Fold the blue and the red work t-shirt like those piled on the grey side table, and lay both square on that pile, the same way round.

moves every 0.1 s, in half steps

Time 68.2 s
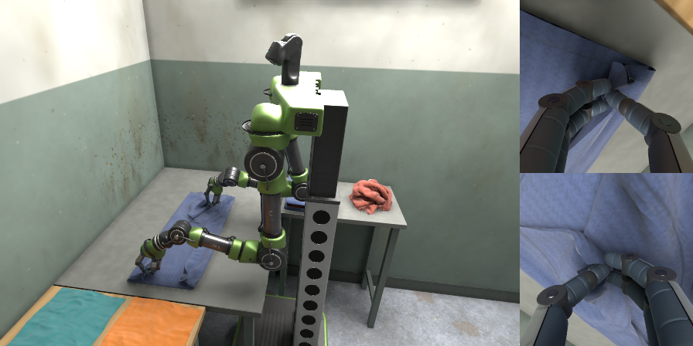C527 R438726602466594505570529435000t500495646i512506647m488506647e554690583 L393728485463593506409465480000t500508645i512496647m488496646e514695475

R507500498501502504500 L518500497
R507500496501502504500 L519500497501498504500
R507500496501502504500 L520498495501498504500
R507498496499502504500 L519498497501498504500
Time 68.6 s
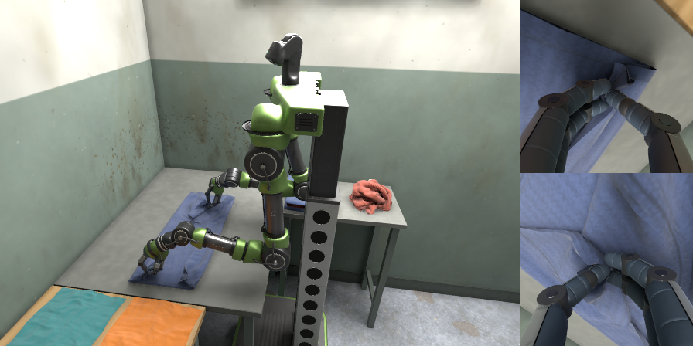C527 R439726602464593506569531434000t500495646i512506647m488506647e556689583 L395728485461592506409463479000t500508645i512496647m488496646e518695474

R507498498499502504500 L516498496501498504500
hold
L506500500
hold
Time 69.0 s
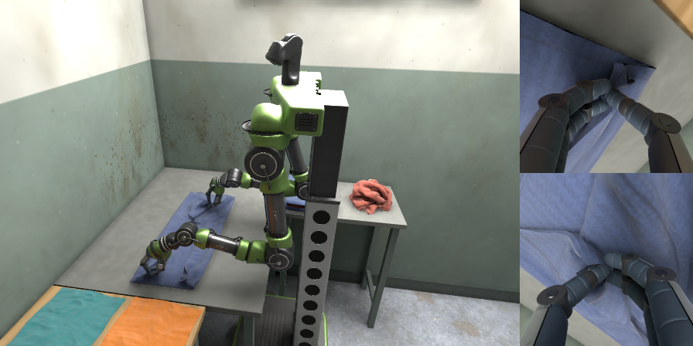C527 R439726602463593506568531434000t500495646i512506647m488506647e558689584 L397728485459591506410462478000t500508645i512496647m488496646e520694474

hold
hold
R502500499501500496500t500527482i500479488m500479488 L502498499499500496500t500473483i500520488m500520488
R502500499500500494500t500508493i500496495m500496495 L502498499500500492500t500491493i500503496m500503496
R502498499499500489500t500484499i500515499m500515499 L502496499499500489500t500513499i500483500m500483500
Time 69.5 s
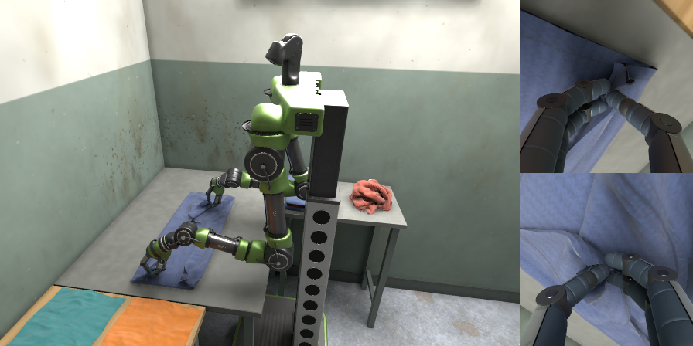C527 R440726601465593506568530434000t500495644i512507646m488507646e557689584 L397728485462592506409464478000t500508644i512495646m488495645e520694474

R504498499497500487500t500480500i500521500m500521500 L502498499499500487500t500521501i500477501m500477501
R504498499497500487500t500473501i500523501m500524501 L504498499497500487500t500525502i500475501m500475501
R507498498497500487500t500484501i500513501m500513501 L507498498497500487500t500513501i500486500m500486500
R509498498497500487500t500493500i500505500m500505500 L509496498497500487500i500495500m500495500
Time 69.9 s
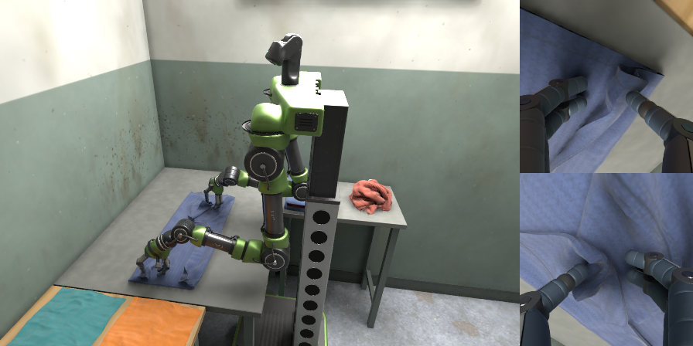C527 R440726601471596505570524433041t500470645i512528646m488529647e554690584 L398728484468595505407470478042t500530645i512471646m488471646e517695474

R509498496497500487500 L509496498498500485500
R509498496499500487500m500499500 L511498497498500485500t500499500m500501500
R512500495499500487500i500499500 L511498497498500485500m500501500
R514500496499500489500 L511498497498500485500
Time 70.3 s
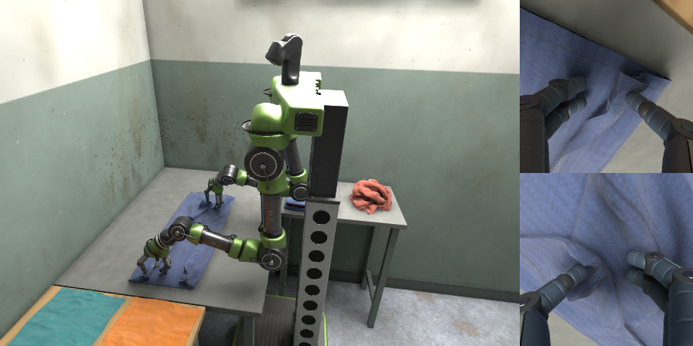C527 R442726601478597504572519433041t500470645i512528646m488528646e552691584 L400728484476597504405477479040t500529645i512471647m488472646e514695475

R516500496499500489500 L513498497498500485500
R516498496498500491500 L516498496498500485500
R518498495498500491500t500504500i500497500m500497500 L518498497498500485500
R521498493498500491500t500507499i500495499m500494499 L520498495498500485500
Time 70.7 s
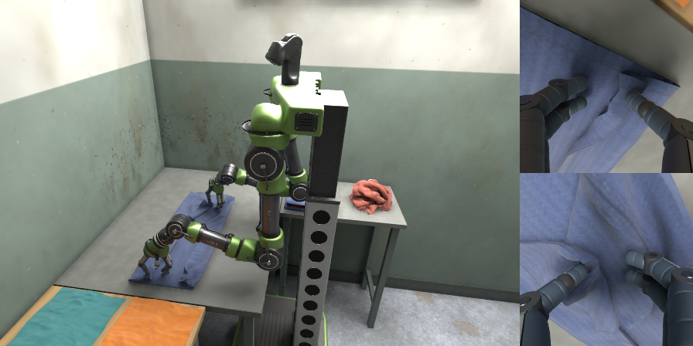C527 R444726600483598503573515433038t500472645i512527646m488527646e551691584 L402727483484599503403485479040t500529645i512471647m488472646e511695475

R525498492498498491500t500508499i500494499m500493499 L524498494498500485500
R529500492498498491500t500505499 L529498494498500485500
R534500491498498491500t500495501i500504501m500505501 L533498495496500484500
R536500489498498491500 L537500494496500484500
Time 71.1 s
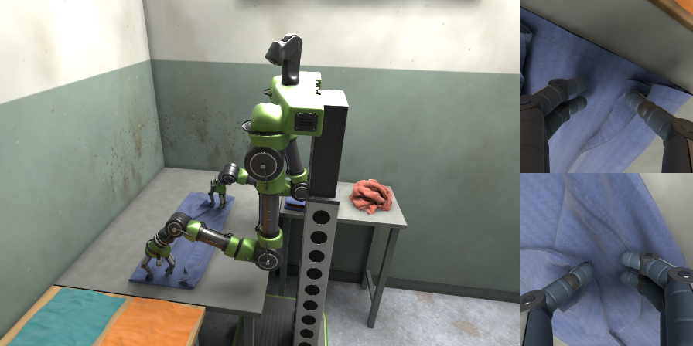C527 R449726599488599502574511433032t500475645i512524646m488524646e552691584 L406727482492600501403492479040t500529645i512472647m488472646e511695475

R536498489 L539500494498500485500
R536498489500498494500 L540500492499500487500
R536498491 L540498492498500491500
R533498493 L540496492500500494500
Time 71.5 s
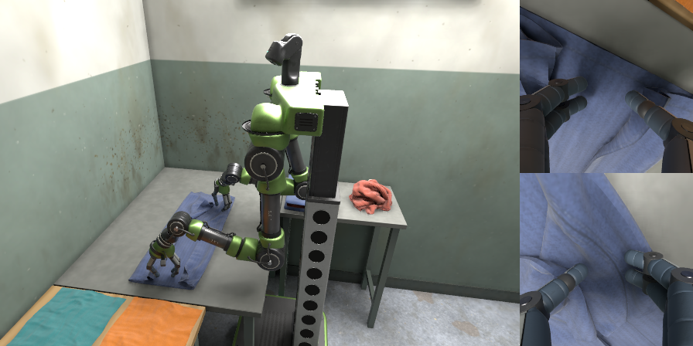C527 R454726597491600502575508434039t500471645i512527647m488528647e556690585 L412727481498600500402498479040t500529645i512472647m488472646e512695475

R533494495 L541492495499498496500
R533486495 L543484495501492498500
R530476496 L542474497500488500500
R526466497 L538464496500484500500
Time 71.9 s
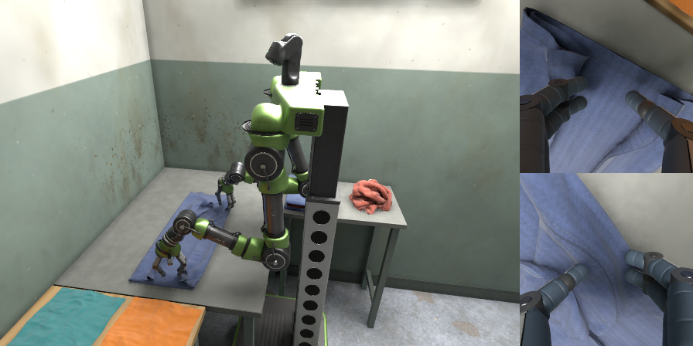C527 R459723596491600502575508434039t500471645i512527647m488528647e561688586 L419725481499600500403499475040t500529645i512472647m488472646e517695474

R521460498 L532458497500482500500
R513458497 L521456498500480500500
R504456499 L513454497500480500500
R496454501499502498500 L505452497500482500500
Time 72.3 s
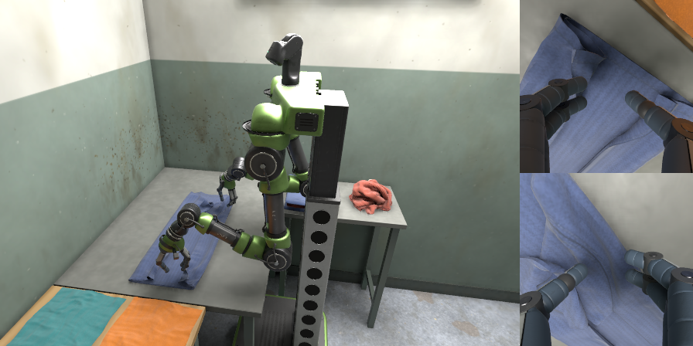C527 R461717596491600502575508434040t500471645i512527647m488528647e562687586 L422718480499600500406499465040t500529645i512472647m488472646e518695474

R490452506 L501450496501482498500
R483450508499504498500 L498446493501482498500
R479448509499506498500 L498444493500482500500
R472444511499506496500 L496442491500480500500
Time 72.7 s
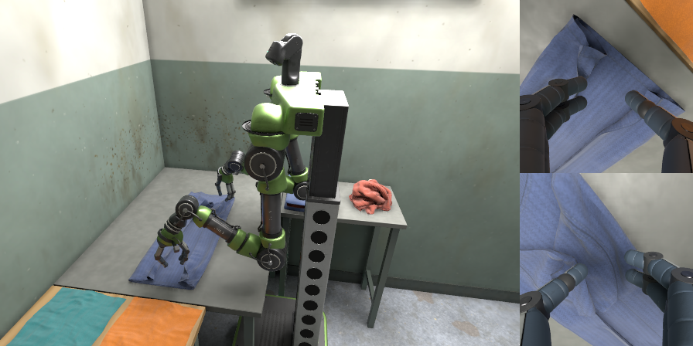C527 R458709597492600501573506432040t500471645i512527647m488528647e555690585 L422710479499600500410499456040t500529645i512472647m488472646e513695475

R468442512499506496500 L497442489500480500500
R463440514499508496500 L495440488500480500500
R458440515499508496500 L494440486500482500500
R456440517500508494500 L492438485500482500500
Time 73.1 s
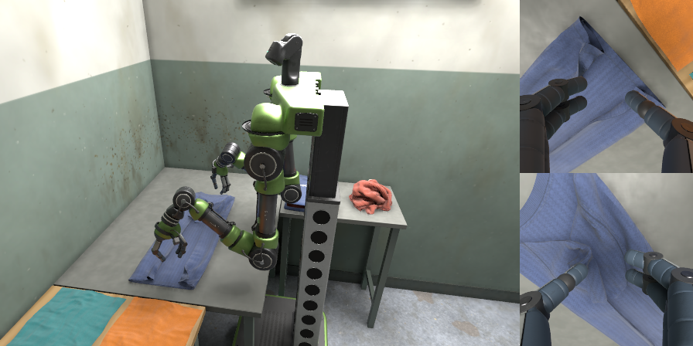C527 R452700599495600501571504430040t500471645i512527647m488528647e540694584 L420701477499600500415499447040t500529645i512472647m488472646e506696476

R454440516500508494500 L492438485500482500500
R451440517500508494500 L492438485501482498500
R450440517499508496500 L490438485498482499500
R447440518499508496500 L489438487500482500500
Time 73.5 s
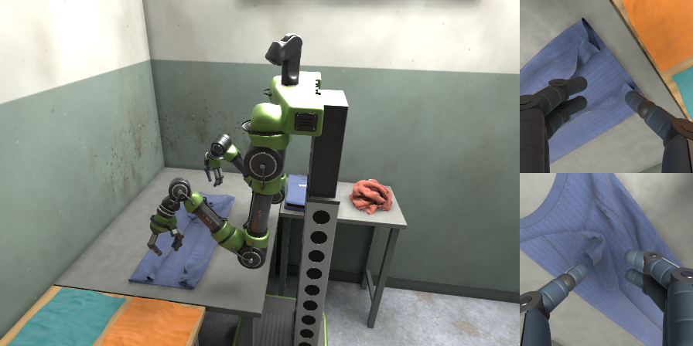C527 R444691602498600500568502427040t500471645i512527647m488528647e522696585 L419691475499600500421499439040t500529645i512472647m488472646e496695477

R450442517499508496500 L489440487500484500500
R463456512 L493456490
R479474507
R493488502500502500500
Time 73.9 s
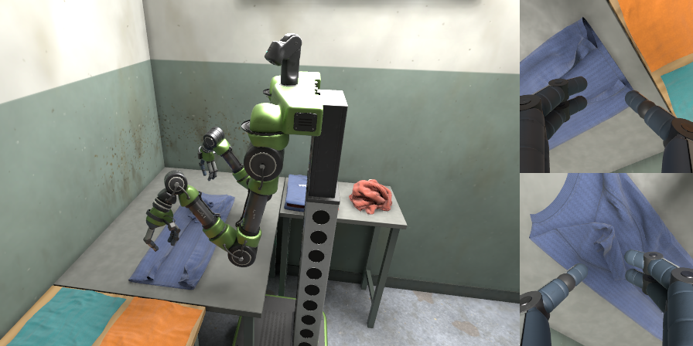C527 R438685604500600500566500425040t500471645i512527647m488528647e507694586 L417685473499600500424500435040t500529645i512472647m488472646e488694478

hold
hold
hold
R498506499500506500500t500496500i500504500m500504500
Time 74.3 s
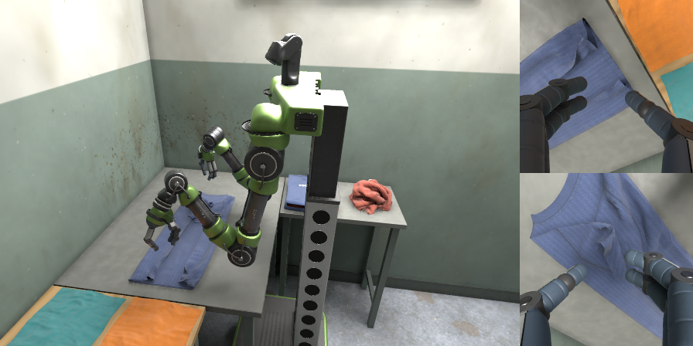C527 R438685604499600500565500424040t500471645i512528647m488528647e506694586 L417685473499600500424500435040t500529645i512472647m488472646e487694478

R496512499500512500500t500495500i500506500m500505500
R494520498500520500500i500505500
R494524498500524500500
R492528498500528500500
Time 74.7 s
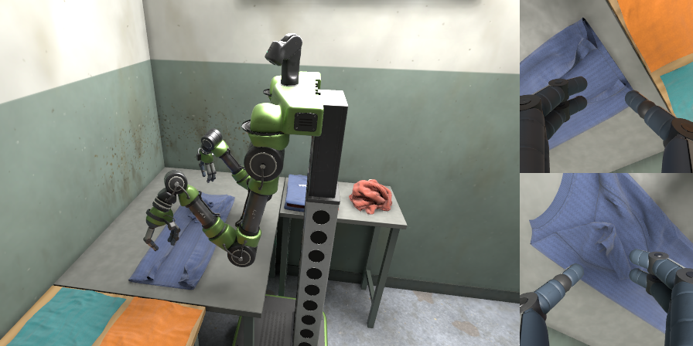C527 R437688604500600500557500418049t500467645i512533647m488532647e507694586 L417685473499600500424500435040t500529645i512472647m488472646e487694478

R492530498500532500500t500499500
R490534499500534500500
R490536499500536500500
R488540497500536500500
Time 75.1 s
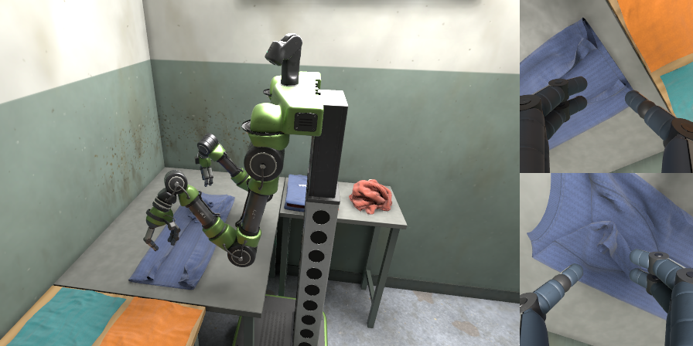C527 R435693604500600500541500409050t500466645i512533647m488533647e507694585 L417685473499600500424500435040t500529645i512472647m488472646e487694478

R488542497500536500500
R490544497500534500500 L502498501
R490544499500532500500
R492546498500530500500
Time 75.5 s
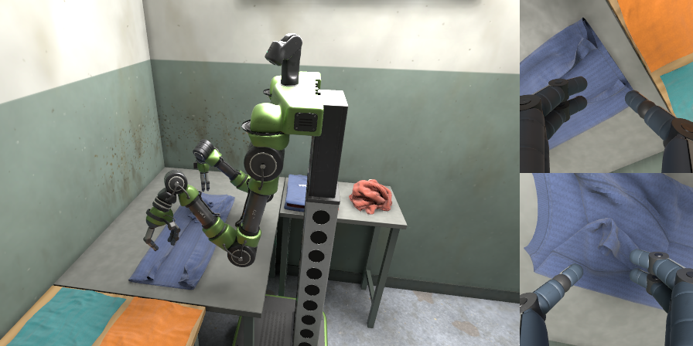C527 R433700603500600500524500403050t500466645i512533647m488533647e508694585 L417685473499600500424500435040t500529645i512472647m488472646e487694478

R492546498500528500500
R494546498500522500500
R496546499500518500500
R498544499
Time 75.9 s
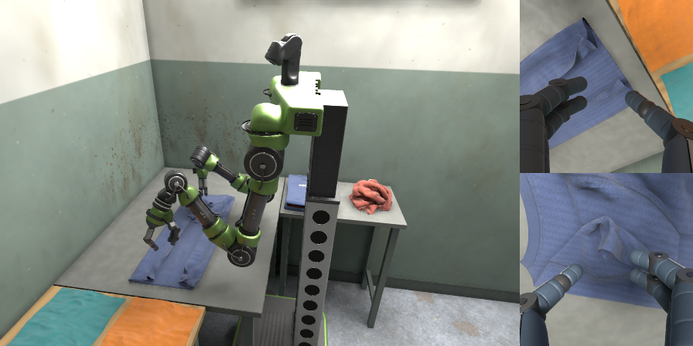C527 R432707603500600500512500401050t500466645i512533647m488533647e509695585 L417685473499600500424500435040t500529645i512472647m488472646e487694478

R500544500
R500542500
R502540501
R502538501
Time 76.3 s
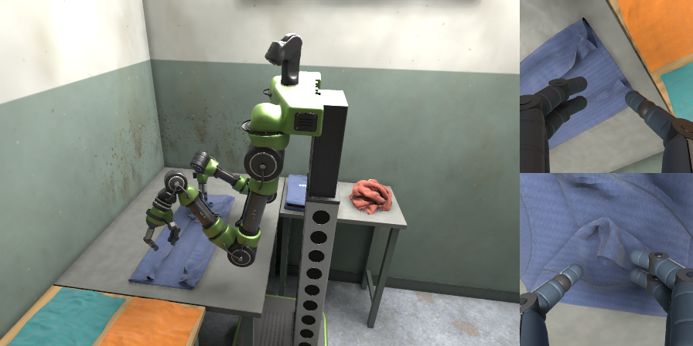C527 R432714603500600500510500401050t500466645i512533647m488533647e511695585 L417685473499600500424500435040t500529645i512472647m488472646e487694478

R502536501
R502532501
R502530501
R502526501
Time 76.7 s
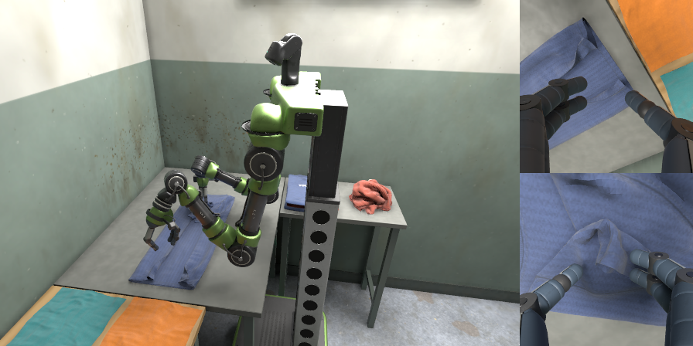C527 R432719603500600500510500401050t500466645i512533647m488533647e514695585 L417685473499600500424500435040t500529645i512472647m488472646e487694478

R502524499
R502520499
R502516499
R500510500
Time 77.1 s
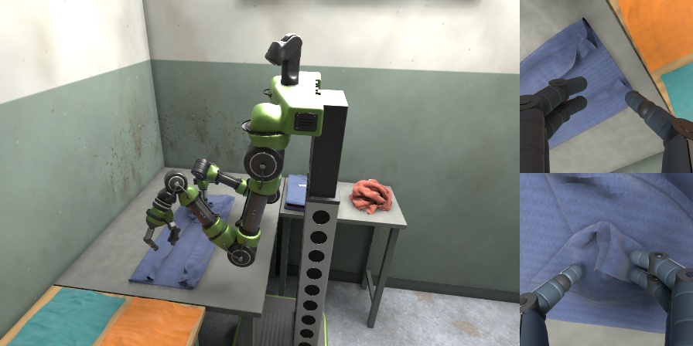C527 R432723603500600500510500401050t500466645i512533647m488533647e515695585 L417685473499600500424500435040t500529645i512472647m488472646e487694478

hold
hold
R502500501
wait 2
Rt500505500i500495500m500495500
hold
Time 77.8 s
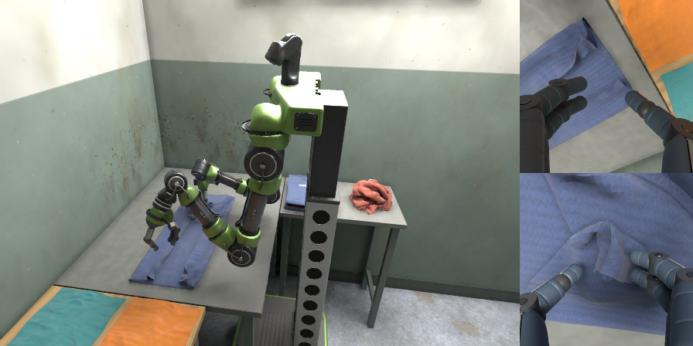C527 R432723603500600500510500401048t500467645i512532647m488532647e515695585 L417685473499600500424500435040t500529645i512472647m488472646e487694478

Rt500505500i500495500m500495500
Rt500505500i500495500m500495500
Rt500505500i500495500m500495500
Rt500505500i500495500m500495500
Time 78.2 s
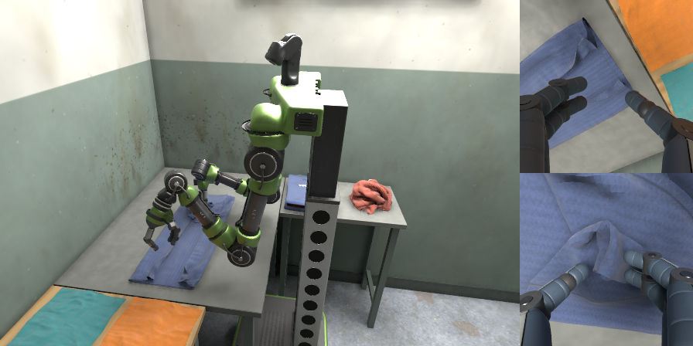C527 R432723603500600500510500401036t500473645i512526647m488526647e515695585 L417685473499600500424500435040t500529645i512472647m488472646e487694478

Rt500505500i500495500m500495500
Rt500505500i500495500m500495500
Rt500505500i500495500m500495500
Rt500505500i500495500m500495500
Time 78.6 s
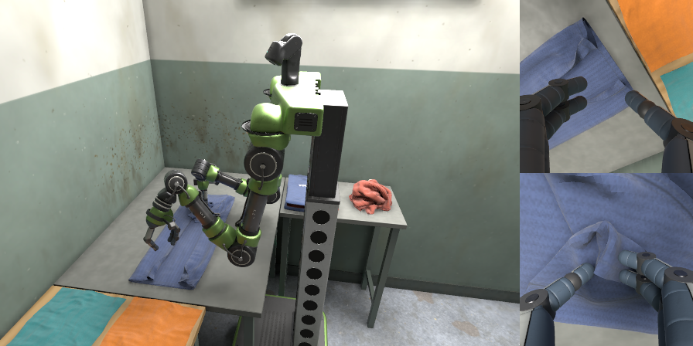C527 R432723603500600500510500401024t500479645i512520647m488520647e515695585 L417685473499600500424500435040t500529645i512472647m488472646e487694478

Rt500505500i500495500m500495500
Rt500505500i500495500m500495500
Rt500505500i500495500m500494500
Rt500505500i500495500m500494500
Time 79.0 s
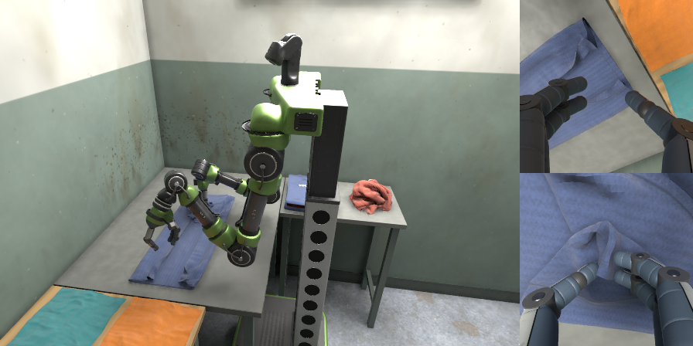C527 R432723603500600500510500401012t500485645i512515647m488514647e515695585 L417685473499600500424500435040t500529645i512472647m488472646e487694478

Rt500505500i500495500m500494500
Rt500505500i500495500m500494500
Rt500505500i500495500m500494500
Rt500505500i500494500m500494500
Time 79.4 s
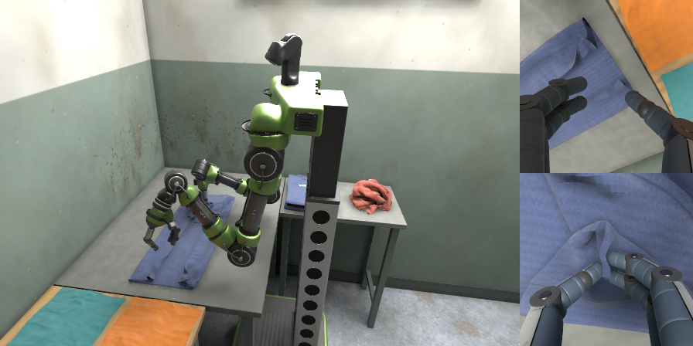C527 R432723603500600500510500401001t500491645i512509647m488508647e515695585 L417685473499600500424500435040t500529645i512472647m488472646e487694478

Rt500505500i500494500m500494500
Rt500505499i500494499m500494499
Rt500507499i500493499
Rt500513494i500489495m500488495
Rt500524486i500480490m500479489
Rt500532478i500473484m500472484
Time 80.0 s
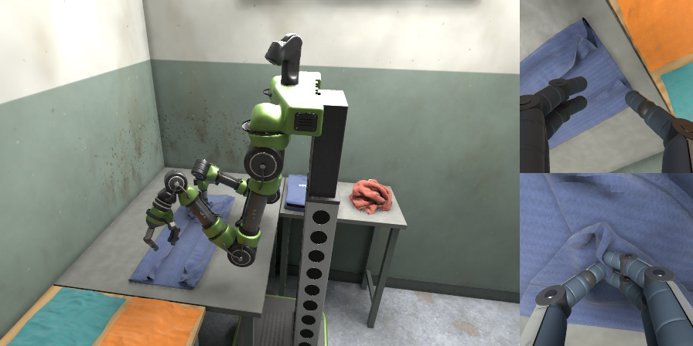C527 R432723603500600500510500401000t500494646i512505648m488503648e515695585 L417685473499600500424500435040t500529645i512472647m488472646e487694478

Rm500473484
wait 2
R504494499501502502500
R509486498501502504500
R513480497500500506500
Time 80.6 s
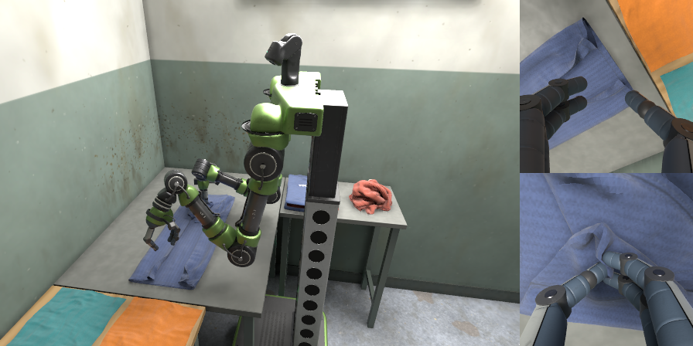C527 R432722603499600500510500400000t500495645i512505647m488502647e516695585 L417685473499600500424500435040t500529645i512472647m488472646e487694478

R518476497502500509500
R520474495501500511500
R522474496501500511500
R526476495503500513500
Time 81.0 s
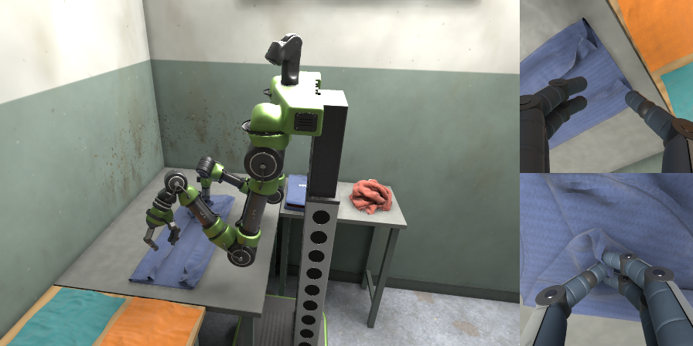C527 R435718602494600501510502401000t500495645i512505647m488502647e520696585 L417685473499600500424500435040t500529645i512472647m488472646e487694478

R528480496503500513500
R533484493502500515500
R536490491501500517500
R540496491503500519500
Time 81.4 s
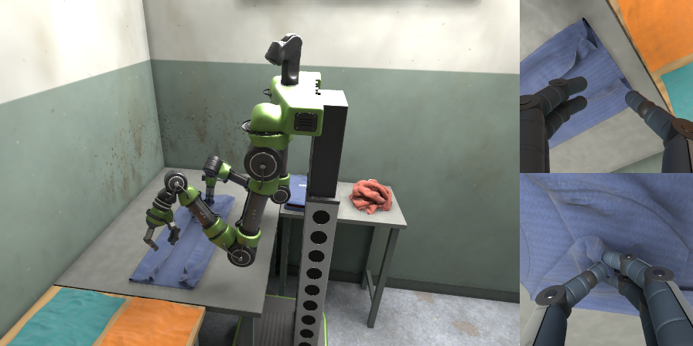C527 R439716601485599502510504401000t500495645i512505647m488502647e527696585 L417685473499600500424500435040t500529645i512472647m488472646e487694478

R544502490503500519500
R547504488502500521500
R547508488502500521500
R545510488504500522500
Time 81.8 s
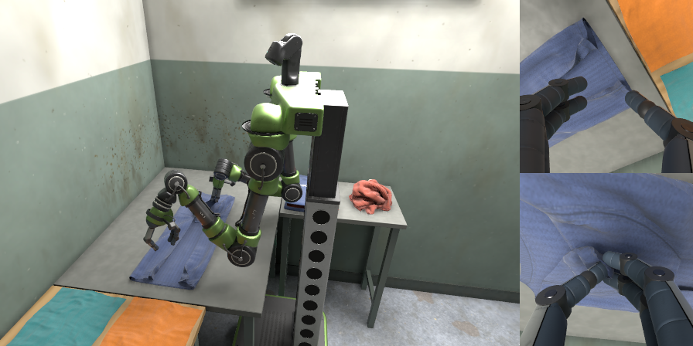C527 R446717599474597504509506401000t500495645i512505647m488502647e541694586 L417685473499600500424500435040t500529645i512472647m488472646e487694478

R541512489504500522500
R536514489503500519500
R531514492503500519500
R529518494501500517500
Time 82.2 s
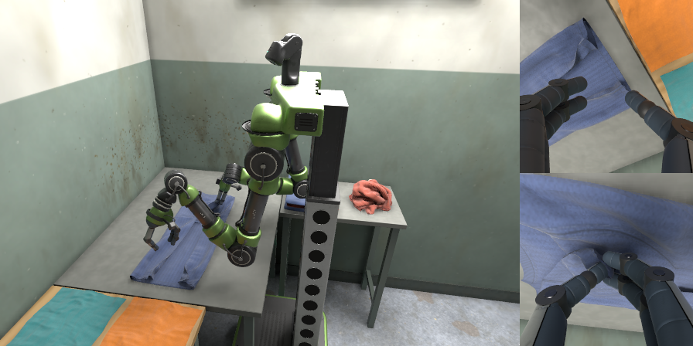C527 R451719598464593506508510401000t500495645i512505647m488502647e554690589 L417685473499600500424500435040t500529645i512472647m488472646e487694478

R526518495501500517500
R524520494502500515500
R520518495502500515500
R516516496503500513500
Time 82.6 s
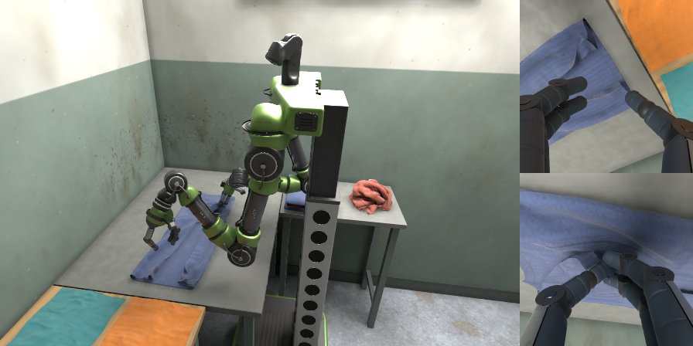C527 R454722597457590507507511401000t500495645i512505647m488502647e562687593 L417685474499600500424500435040t500529645i512472647m488472646e487694478

R513514497
R509510498500500506500
R507506498
hold
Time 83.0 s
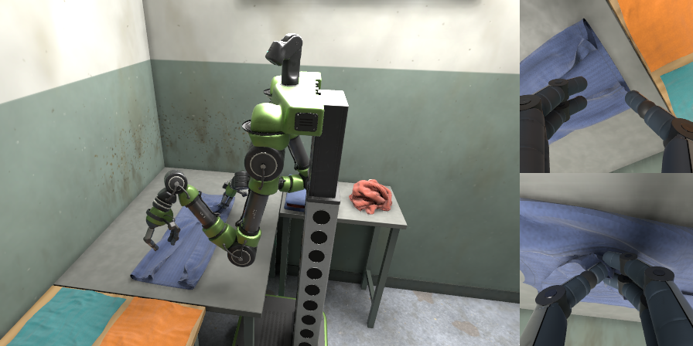C527 R455724597454588508507512401000t500495645i512505647m488502647e566685595 L417685474499600500424500435040t500529645i512472647m488472646e487694478

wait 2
Rt500529480i500475485m500476485
Rt500517488i500486491m500487491
Rt500493498i500508498m500510499
Rt500480500i500519499m500526500
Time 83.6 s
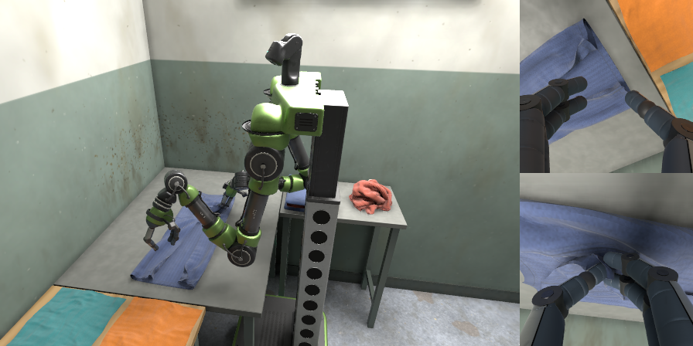C527 R455724597453588507507512401000t500493643i512508646m488505645e566685595 L417685474499600500424500435040t500529645i512472647m488472646e487694478

R502498501500502500500t500475502i500526500m500527501
Rt500476502i500522501m500524501
Rt500488501i500512501m500511500
Rt500496500i500504500m500504500
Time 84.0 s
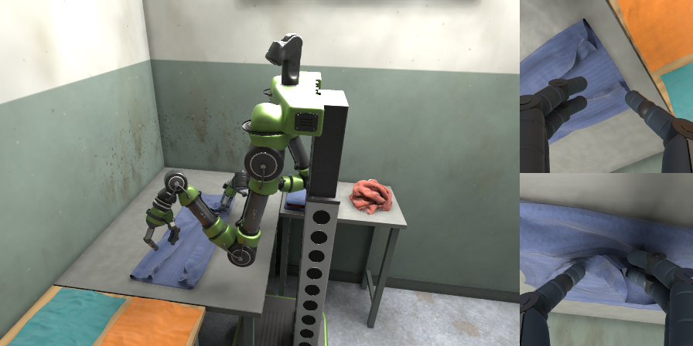C527 R455724597454588508506512401046t500468646i512531647m488531647e566685595 L417685474499600500424500435040t500529645i512472647m488472646e487694478

hold
R500496500
hold
R502496499
R506494500498502499500
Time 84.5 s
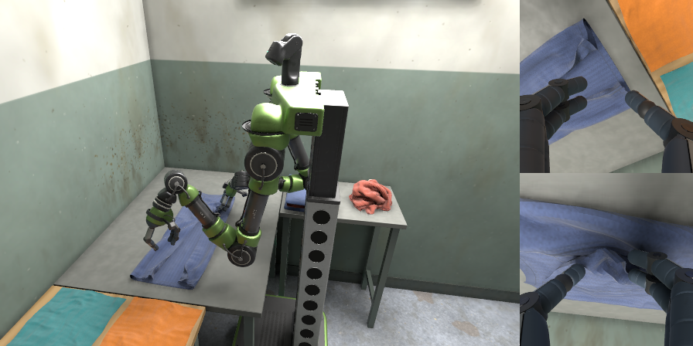C527 R455723597454588508506512401046t500468645i512531646m488531647e566685595 L417685474499600500424500435040t500529645i512472647m488472646e487694478

R509492498499500498500
R513490497497500495500
R518486497498500491500
R518484497498500491500
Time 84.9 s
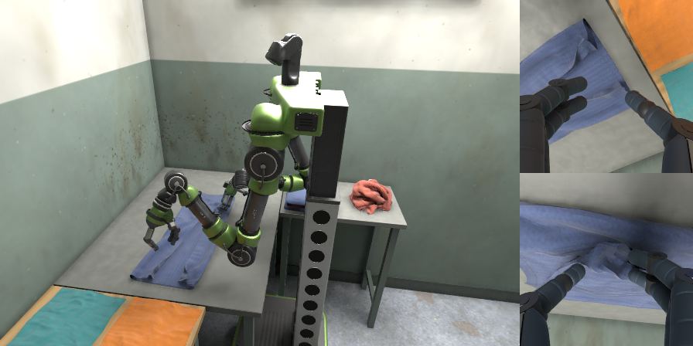C527 R457722597456589507506511401046t500468645i512531646m488531647e566685595 L417685474499600500424500435040t500529645i512472647m488472646e487694478

R513480497499500489500
R508478500499500489500
R502476501501498490500
R498472501500496492500
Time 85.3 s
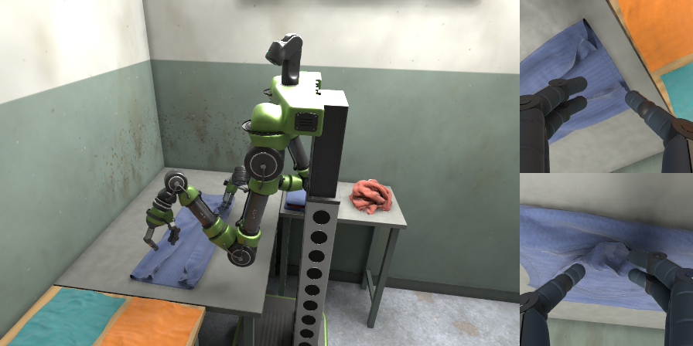C527 R458719596461592506507510401046t500468645i512531646m488531647e564686594 L417685474499600500424500435040t500529645i512472647m488472646e487694478

R495470503503492490500
R492468506503490490500
R488464507503488490500
R485462508505486491500
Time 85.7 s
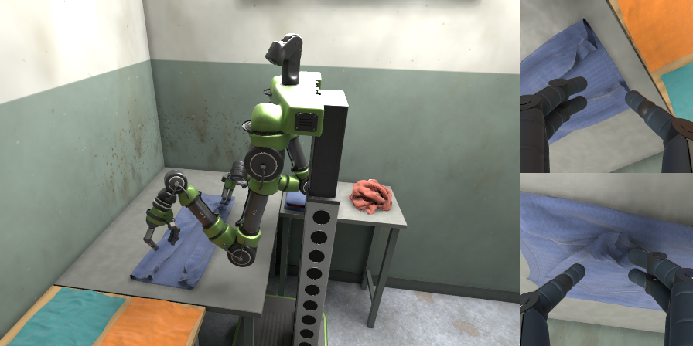C527 R457714597465594506512510401046t500468645i512531646m488531647e560688592 L417685474499600500424500435040t500529645i512472647m488472646e487694478

R483460510505484491500
R480458511505482491500
R478456512505480491500
R476456512507478491500
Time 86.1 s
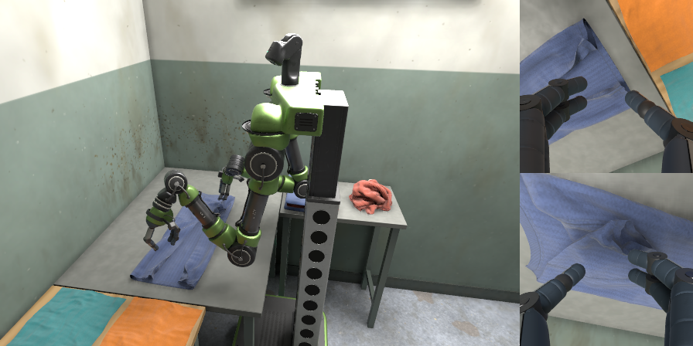C527 R454708599469595505521512403046t500468645i512531646m488531647e554690589 L417685473499600500424500435040t500529645i512472647m488472646e487694478

R474454511507478491500
R471452513507476491500
R471452513505476491500
R471454515505476491500
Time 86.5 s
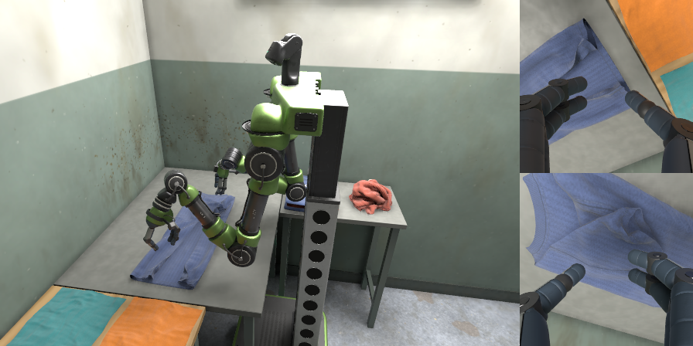C527 R450701601474596504534513407046t500468645i512531646m488531647e545693586 L417685473499600500424500435040t500529645i512472647m488472646e487694478

R470454512505476491500
R470454512505478491500
R470456512506478493500
R478468511504484495500
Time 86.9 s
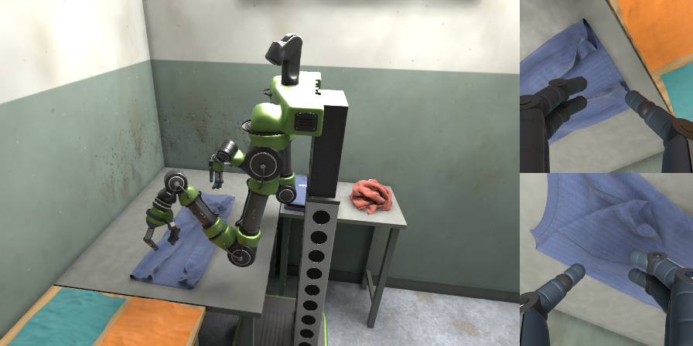C527 R445694603478598503546513412046t500468645i512531646m488531647e533695585 L417685473499600500424500435040t500529645i512472647m488472646e487694478

hold
hold
hold
hold
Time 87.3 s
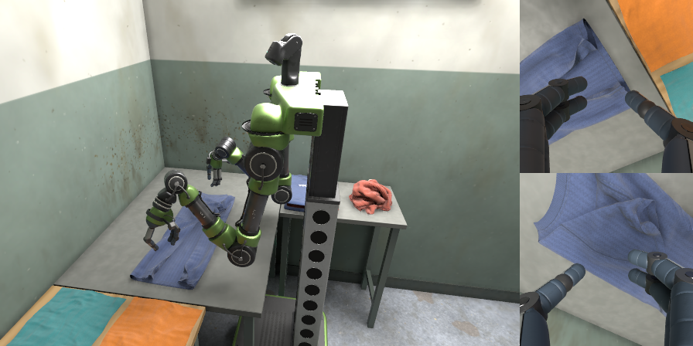C527 R443692603479598503550513414046t500468645i512531646m488531647e529695585 L417685473499600500424500435040t500529645i512472647m488472646e487694478

hold
B499500500
B490500500
B477500500
B469500501
